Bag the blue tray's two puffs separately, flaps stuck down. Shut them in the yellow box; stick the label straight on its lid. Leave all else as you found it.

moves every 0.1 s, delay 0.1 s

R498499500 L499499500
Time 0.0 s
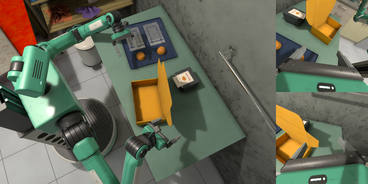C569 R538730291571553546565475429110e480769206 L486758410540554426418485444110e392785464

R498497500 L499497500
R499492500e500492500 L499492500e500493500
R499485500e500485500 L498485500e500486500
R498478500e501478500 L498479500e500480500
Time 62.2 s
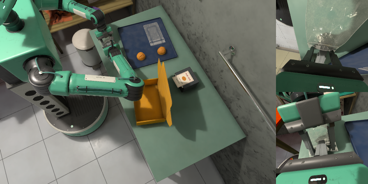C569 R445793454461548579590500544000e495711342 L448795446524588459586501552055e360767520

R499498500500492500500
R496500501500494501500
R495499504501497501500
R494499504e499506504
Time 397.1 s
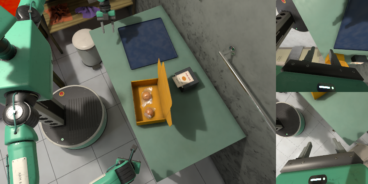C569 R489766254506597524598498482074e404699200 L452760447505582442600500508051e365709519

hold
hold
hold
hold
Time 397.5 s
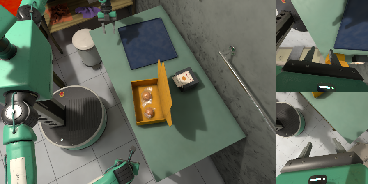C569 R489765254506597523598498482074e404699199 L453761447504581442600501508051e366709519

hold
hold
hold
hold
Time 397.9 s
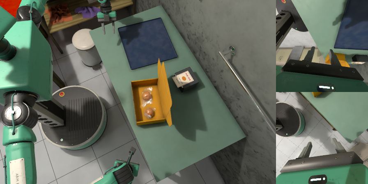C569 R489766253506597523598498481074e403699199 L453761447504581442600500508051e366709519

hold
L500499500
L504499499499500500500
L512499497498499499500
L522499495497499499500
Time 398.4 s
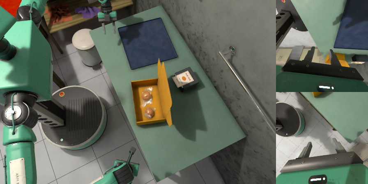C569 R489765253506597523598498481074e403699199 L454761446504581441600501508051e367709519

L531499493495498499500e527513495
L540498489494498499500e534514493
L546496485493498498500e541516489
L552494481493498498500e547518485
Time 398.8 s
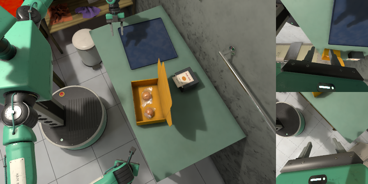C569 R489765253506597523598498481074e403699199 L472760442507575434599500511051e382716515

L555493477493498498500e550515482
L557491473493498499500e554511478
L558489469493498499500e554509474
L556487466493499499500e555506470
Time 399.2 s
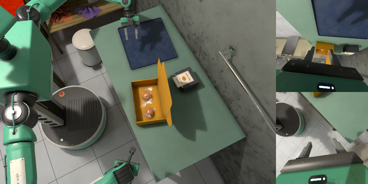C569 R489766253506597523598498481074e403699199 L493757433509569428599500513051e398720509

L553486463494499499500e554502467
L548485463495499499500e548499467
L542484464496499499500e543497467
L536485467496499499500e537495469
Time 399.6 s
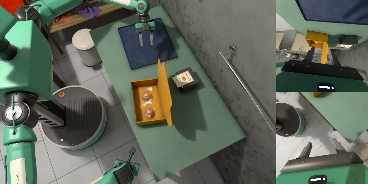C569 R489766253506597523598498481074e403699199 L515752417510562422599500513051e420722496

L529486470e531494472
L522489476498500499500e525495476
L515492482e517496482
L509494490
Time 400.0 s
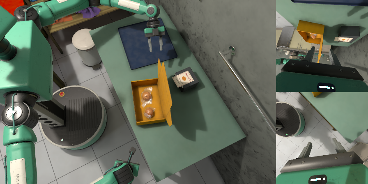C569 R489766253506597523598498481074e403699199 L527747404511559420599500513051e435719483

hold
hold
L499499501
hold
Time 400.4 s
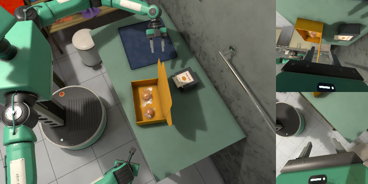C569 R489766253506597523598498481074e403699199 L528746403511559420599500513051e436718482

hold
hold
L498498502
L498498503
hold
